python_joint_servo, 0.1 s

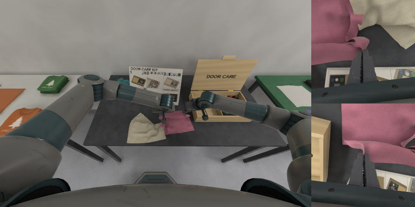R joints 53 50 -79 113 -132 64 -121, 581 -216 97, 33 19 -92, -16 98 15, 3. L joints 73 9 -105 101 -131 82 -74, 563 -41 99, 35 4 -94, -10 100 0, 2. Torso joints 854. Base. Head 0 52. Camera 132 -2 772, 61 0 -79, 0 -100 0
right.servo_j([0.927, 0.873, -1.377, 1.980, -2.302, 1.123, -2.111])
right.gripper.move(0.003)
left.servo_j([1.271, 0.159, -1.837, 1.764, -2.287, 1.426, -1.286])
left.gripper.move(0.002)
torso.move(0.854)
base.move(0.000, 0.000, 0.000)
head.move(0.000, 0.906)

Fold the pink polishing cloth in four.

right.servo_j([0.821, 0.936, -1.371, 2.052, -2.478, 0.994, -2.061])
right.gripper.move(0.006)
left.servo_j([1.224, 0.129, -1.894, 1.826, -2.442, 1.510, -1.158])
left.gripper.move(0.000)
torso.move(0.853)
